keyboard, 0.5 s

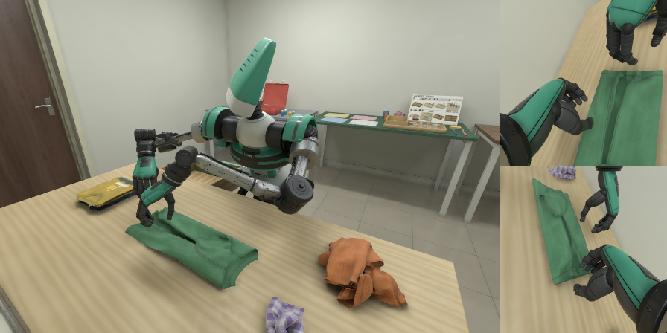R -355 415 746, 0 100 0, 24 0 -97, 37, tips 15 21 124, 21 73 125, 3 73 126, -12 73 122, -28 75 109. L -277 410 591, 1 100 0, 98 -1 20, 37, tips 15 -21 124, 21 -73 125, 4 -73 125, -13 -73 122, -28 -75 109. Base. Camera 1286, 0 38 92, 100 1 0

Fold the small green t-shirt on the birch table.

R> d6 f16 w3 k2 q16 l1 L> a52 f17 w21 e16 l2 z2 thumb 0 2 0 index 0 -1 0 middle 0 -1 0 ring 0 -1 0 little 0 -2 0
